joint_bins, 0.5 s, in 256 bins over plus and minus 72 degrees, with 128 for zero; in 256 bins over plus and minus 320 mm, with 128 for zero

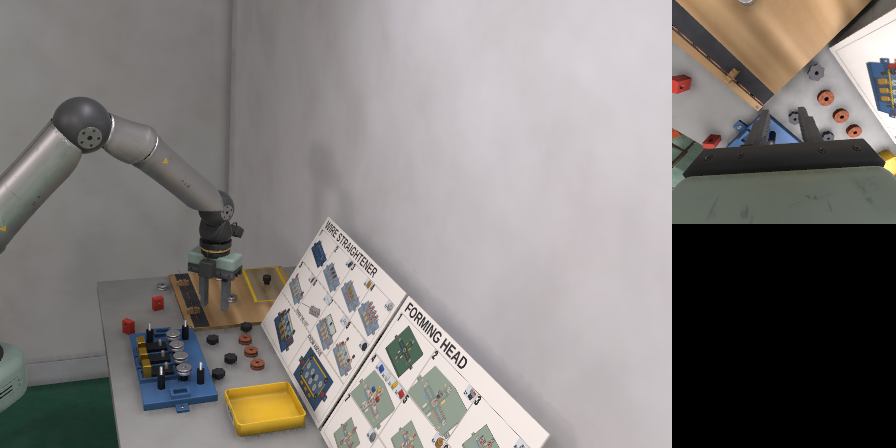R joints 63 35 28 101 -21 49 -23, 426 -351 70, 0 0 -100, -5 -100 0, 40. Torso joints 521. Base. Camera -945 -993 807, 91 25 -33, 29 -96 7

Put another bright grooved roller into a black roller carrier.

110 152 138 90 114 148 98 99 128 128 128 128
